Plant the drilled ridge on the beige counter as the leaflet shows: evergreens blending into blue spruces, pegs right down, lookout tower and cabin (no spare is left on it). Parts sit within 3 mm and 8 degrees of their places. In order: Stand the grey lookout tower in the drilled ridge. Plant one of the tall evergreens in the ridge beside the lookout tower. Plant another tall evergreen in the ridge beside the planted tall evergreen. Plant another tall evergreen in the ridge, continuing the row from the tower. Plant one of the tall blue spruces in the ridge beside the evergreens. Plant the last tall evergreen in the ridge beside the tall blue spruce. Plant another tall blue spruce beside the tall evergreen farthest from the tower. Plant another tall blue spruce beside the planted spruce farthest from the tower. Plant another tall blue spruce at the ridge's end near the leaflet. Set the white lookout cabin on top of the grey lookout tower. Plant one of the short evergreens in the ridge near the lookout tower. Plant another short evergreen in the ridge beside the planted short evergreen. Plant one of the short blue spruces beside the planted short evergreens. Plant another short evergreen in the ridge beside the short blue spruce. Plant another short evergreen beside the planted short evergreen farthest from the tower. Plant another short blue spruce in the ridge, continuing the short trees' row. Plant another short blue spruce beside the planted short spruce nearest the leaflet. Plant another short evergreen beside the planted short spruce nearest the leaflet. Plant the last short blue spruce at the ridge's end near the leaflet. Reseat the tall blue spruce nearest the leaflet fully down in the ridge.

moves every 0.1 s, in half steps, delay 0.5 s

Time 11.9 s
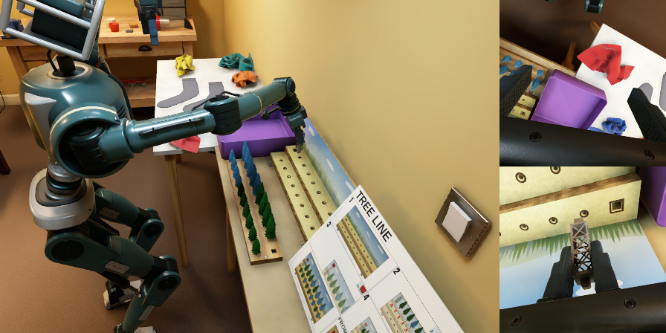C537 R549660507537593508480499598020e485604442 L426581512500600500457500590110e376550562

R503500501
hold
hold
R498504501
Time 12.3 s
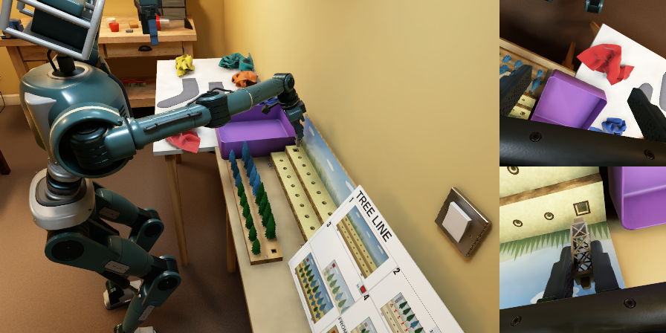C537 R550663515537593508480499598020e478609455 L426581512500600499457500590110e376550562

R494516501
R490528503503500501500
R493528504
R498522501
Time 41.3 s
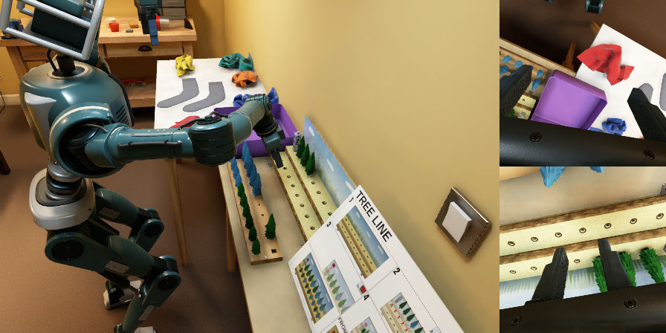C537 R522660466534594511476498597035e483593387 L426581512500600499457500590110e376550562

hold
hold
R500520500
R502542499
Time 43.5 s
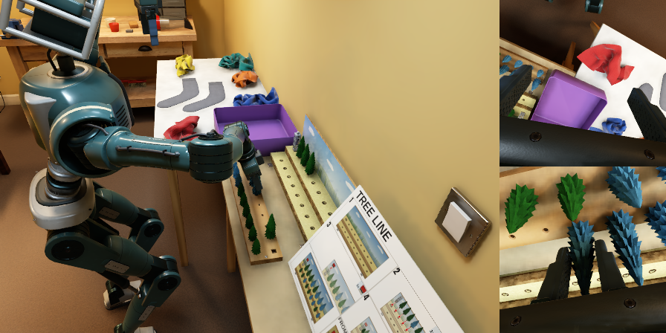C537 R512677461533594509477498597028e484599386 L426581512500600499457500590110e376550562

R587472518499498498500
R593474517
R594476514
R593478512
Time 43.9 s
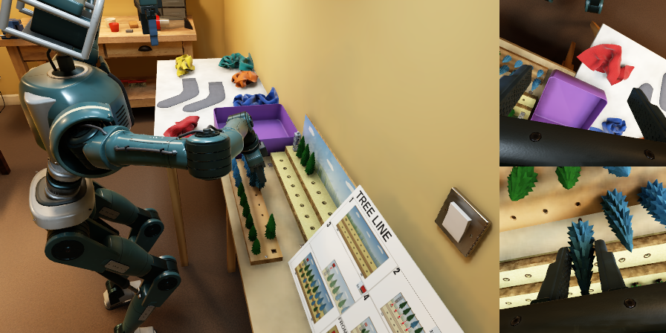C537 R518669462533594510477498597028e484596386 L426581511500600499457500590110e376550562

R592480511501498497500
R586486511
R573496509499500498500
R547508506
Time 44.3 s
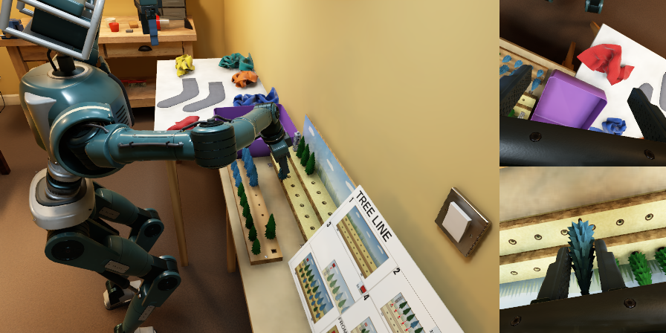C537 R538663466533594510476499597028e486595395 L426581512500600499457500590110e376550562

R521516503
R506512499
hold
R500500500499500498500
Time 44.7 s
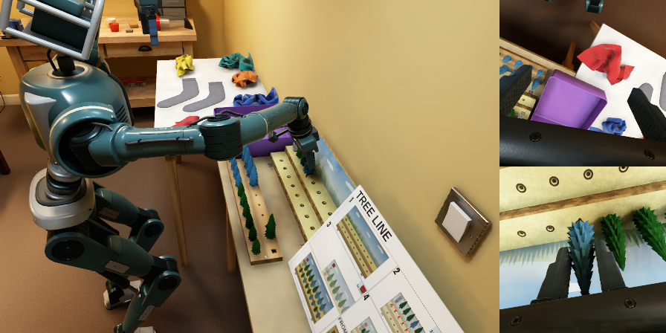C537 R556660468534594510475499597028e489599406 L426581511500600500457500590110e376550562

hold
R500502500
R500512500
R499522498499500498500
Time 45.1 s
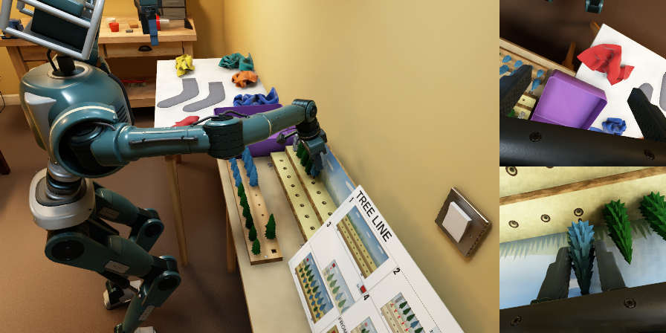C537 R559662468534593510475499597028e489600408 L426581511500600499457500590110e376550562

R499524498
R499522498
R501520497
R501516497
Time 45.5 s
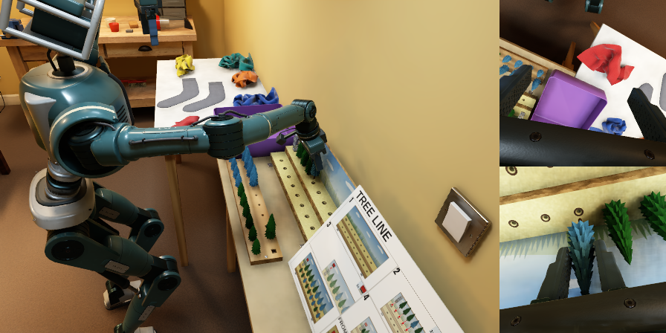C537 R559663468535593509475499597028e489601408 L426581512500600499457500590110e376550562

R501512497
R501508497
hold
hold
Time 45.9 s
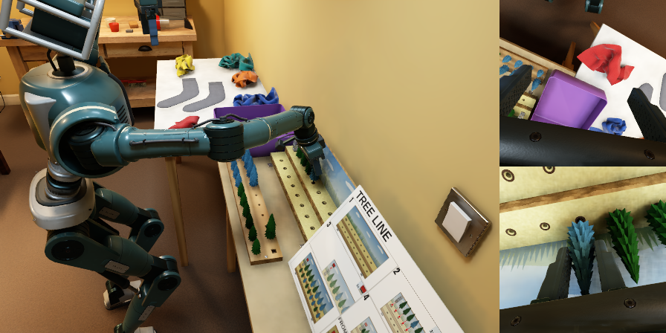C537 R559668468536593509475500597028e490603408 L426581512500600499457500590110e376550562

hold
R501502497499500498508
hold
hold
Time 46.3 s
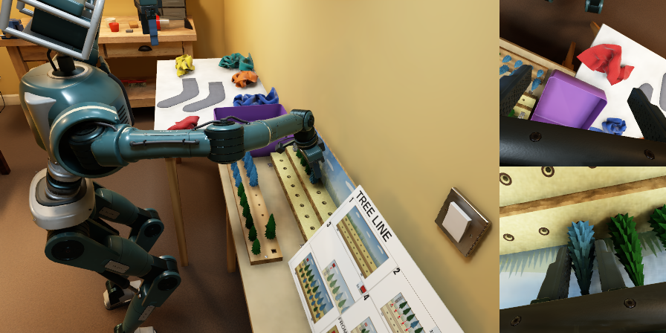C537 R559669468536593510475499597028e490604408 L426581512500600499457500590110e376550562

hold
hold
hold
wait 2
R490486498
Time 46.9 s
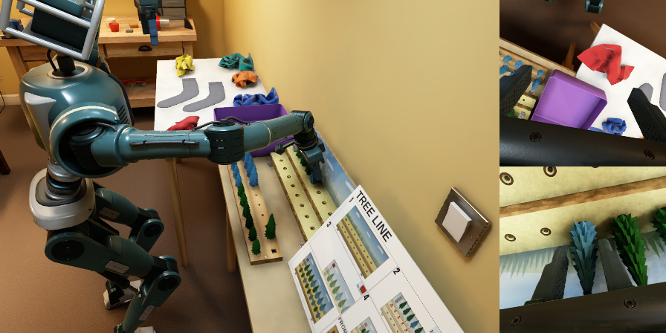C537 R559670468536593509475500597036e490604408 L426581511500600499457500590110e376550562

R478472495e497472484
R457460490501500502500
R439456485501502502500
R439466466
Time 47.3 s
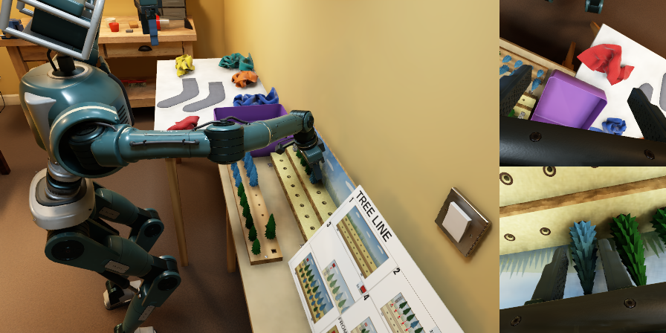C537 R559670468536593509475500597036e490604408 L426581512500600499457500590110e376550562

R444480445501502502500
R453492423501504502500
R460498410499504503500
R467502405
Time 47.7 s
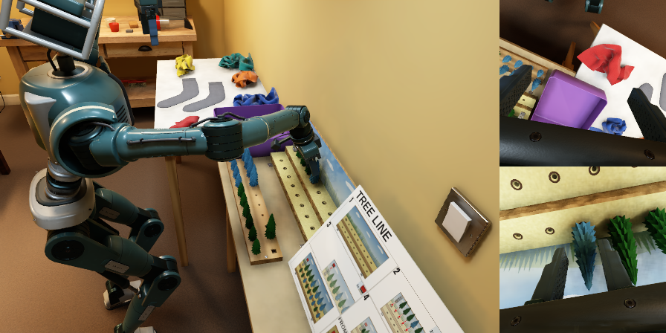C537 R552663466536593509475500597036e488597400 L426581512500600499457500590110e376550562

R471504405499502503500
R471506405502504504500
R471506405
R466504408499502503500
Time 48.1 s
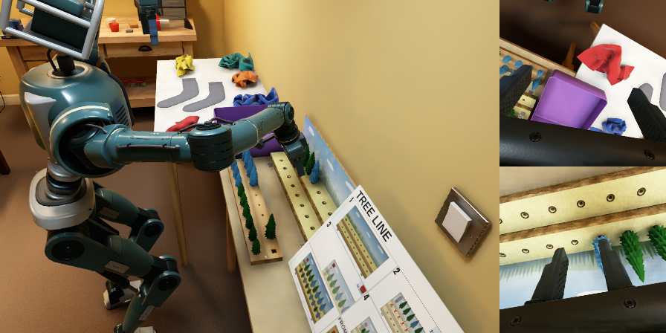C537 R541659453536593509478499597036e481595382 L426581512500600499457500590110e376550562

R461504417499504503500
R456508442
R453512467
R466516485500502500500
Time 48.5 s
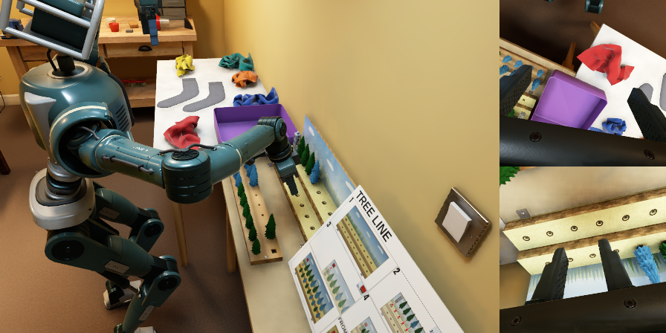C537 R535659432535593509480498598036e470600363 L426581512500600499457500590110e376550562

R484520495
R496516500
R500506500
hold
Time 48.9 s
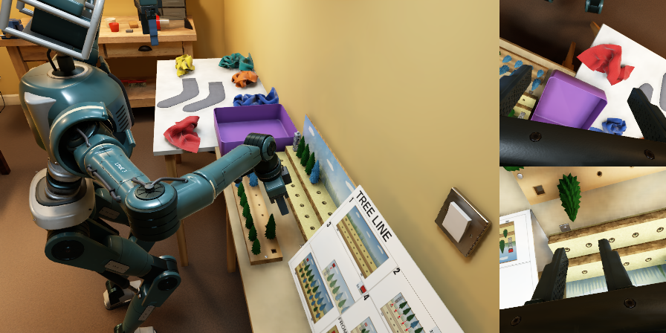C537 R525661416534594508481499598036e459607352 L426581511500600499457500590110e376550562

hold
R500520500
R501542502
R500552500
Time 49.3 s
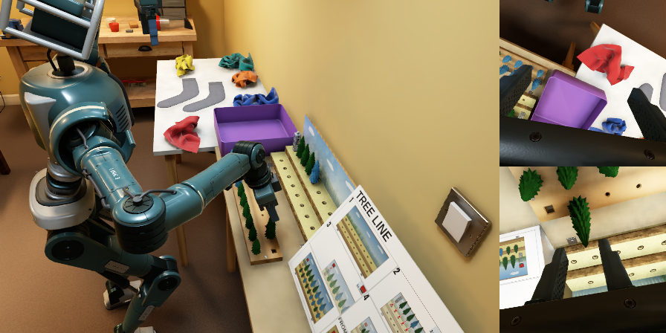C537 R522664415534594508482498598036e458608351 L426581512500600499457500590110e376550562

R500552500500500500497
R498542501
R498528501
R500514500
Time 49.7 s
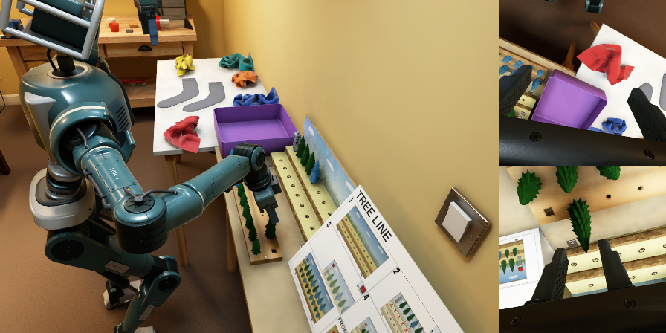C537 R522669415534594508482498598036e458609351 L426581512500600499457500590110e376550562

hold
R500500500500500500497
hold
R500498500500500500497
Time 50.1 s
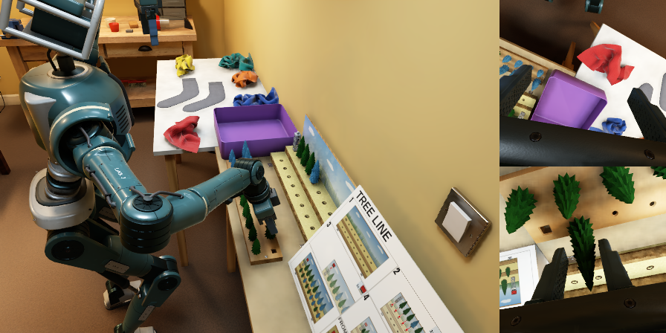C537 R522678415534594508482498598036e459610352 L426581512500600499457500590110e376550562

hold
R500500500500500500497
hold
hold
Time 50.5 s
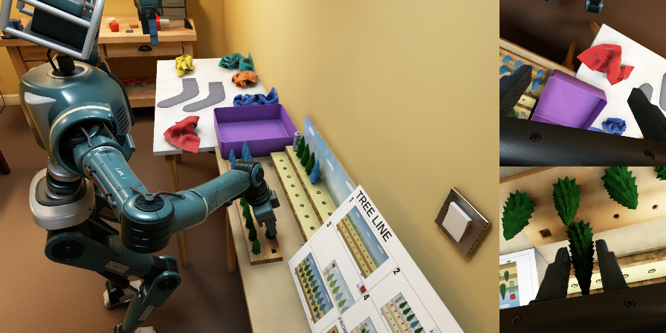C537 R522678415534594508482498598030e459610352 L426581512500600499457500590110e376550562

R500490500
R500480500
R500470500
R504466503
R523458506500498500500
R545454514
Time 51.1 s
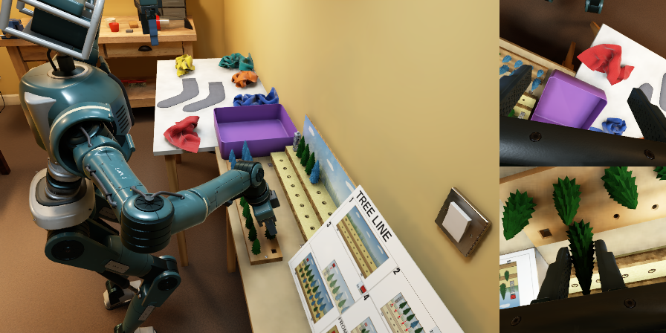C537 R522678415534594508482499598028e459610352 L426581512500600499457500590110e376550562

R557464534
R565474555500498500500e561466561
R568480567e561462570
R567482572500498500500
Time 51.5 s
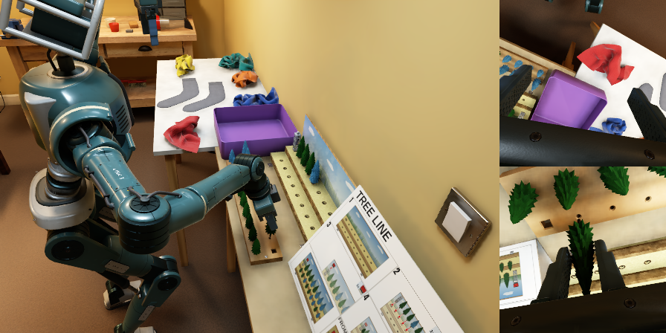C537 R523671415534594508482498598028e460609352 L426581511500600499457500590110e376550562

R563484574
R561484575502498499500
R560486577502498499500
R559490576
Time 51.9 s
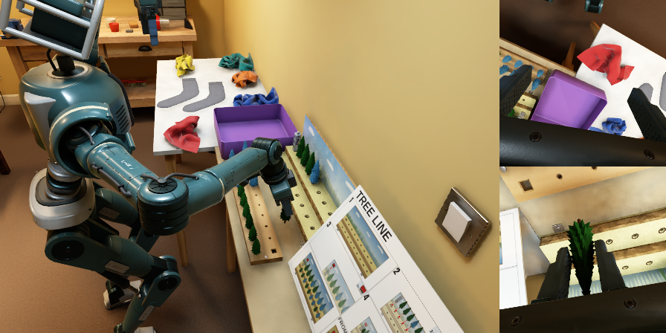C537 R536664424534594508480498598028e471602364 L426581511500600500457500590110e376550562

R556496568499498498500
R547500559
R530508539502498499500
R514514515
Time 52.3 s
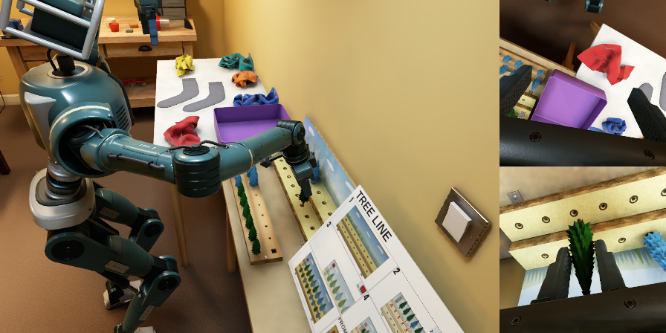C537 R550660441533594510479497598028e483599383 L426581512500600500457500590110e376550562

R505512502
hold
hold
hold
